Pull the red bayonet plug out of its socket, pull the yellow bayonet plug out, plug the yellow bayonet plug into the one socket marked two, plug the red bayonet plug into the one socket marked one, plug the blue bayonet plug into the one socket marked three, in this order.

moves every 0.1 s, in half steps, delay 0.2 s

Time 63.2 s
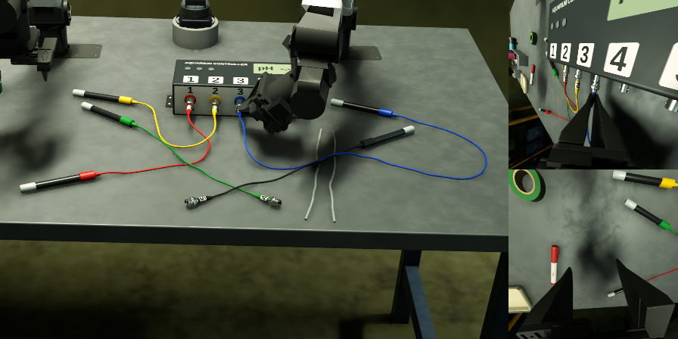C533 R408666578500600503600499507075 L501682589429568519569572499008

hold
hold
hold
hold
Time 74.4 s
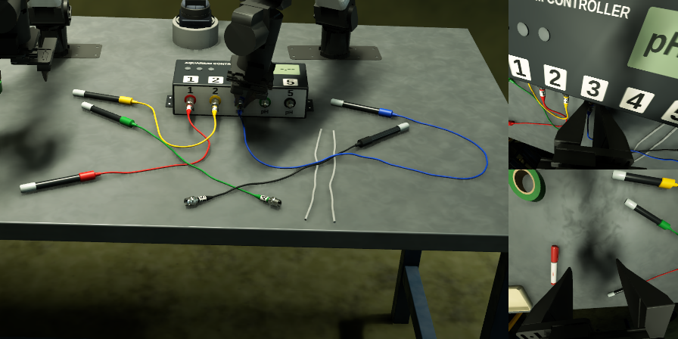C533 R408666578500600503600499507075 L500683594472596496596528500013

L497496498497502540500
L495496497497502540500
L495496497497502540500
L495496492495500539500
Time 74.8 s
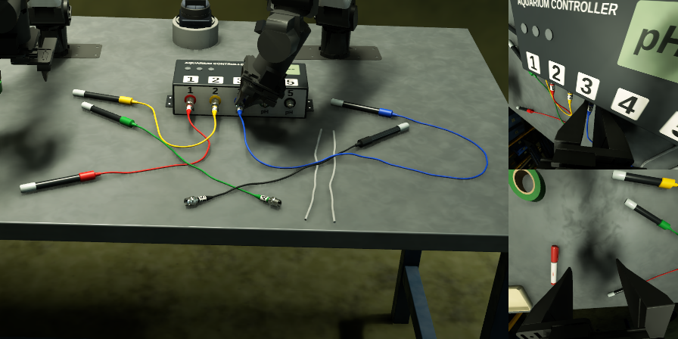C533 R408666578500600503600499507075 L500683594449586496586551499013

L498492473486500527500
L499490455478498513500
L499488451475498506500
hold
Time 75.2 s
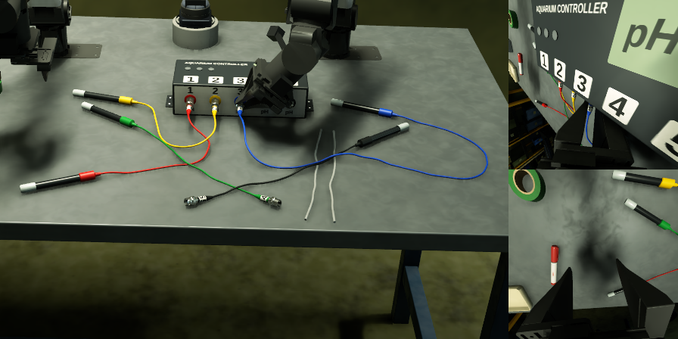C533 R408666578500600503600499507075 L500683594436577496577564499013

hold
L503490476487498506500
L505490496497500505510
L504492500499500506500
L507492497498500503500
hold
L500494493
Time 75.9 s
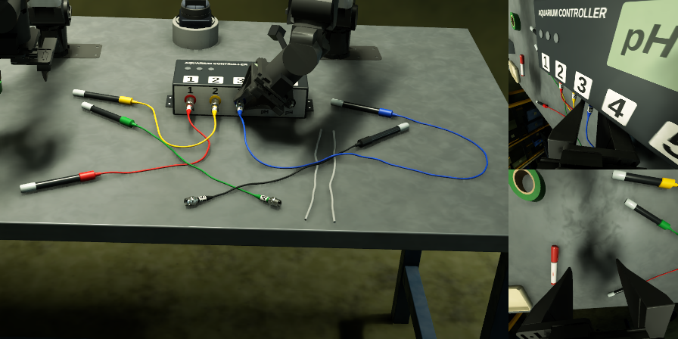C533 R408666578500600503600499507075 L501683595435576497576565500023

L500496481
L502498469498500499500
L499492474498500487500
L498484487499500474500
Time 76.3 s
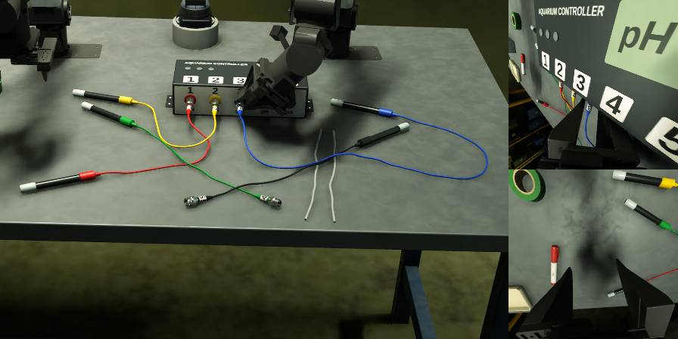C533 R408666578500600503600499507075 L501683593435576496576565499023

L504480493502498466500
L506478494501498463500
L503472490499498462500
L500466488499500462540
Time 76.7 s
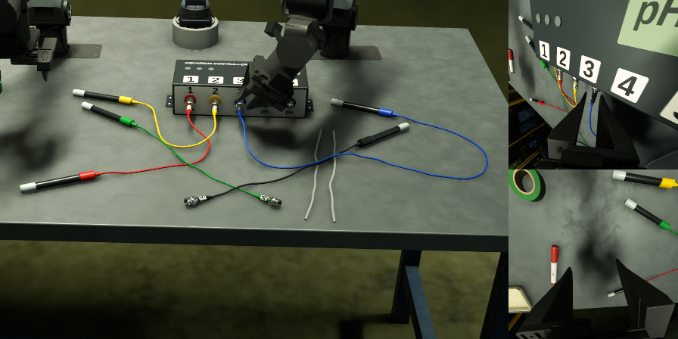C533 R408666578500600503600499507075 L501680590448586496586552499023

L497462486498498464540
L497460486496498465540
L496458488495498466524
L495458485495498469500
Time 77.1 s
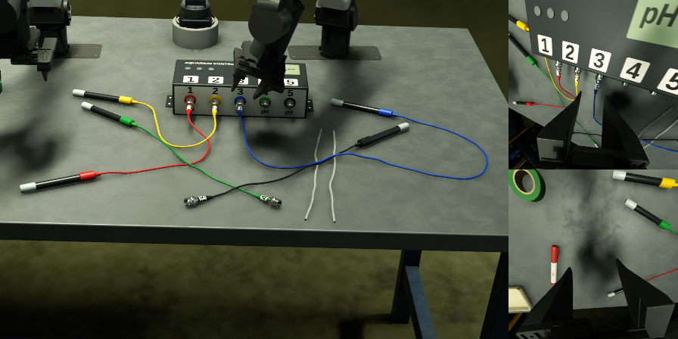C533 R408666578500600503600499507075 L501673588471595494596529500062

L496466488497498475500
L498476492498498480500
L499488497
hold
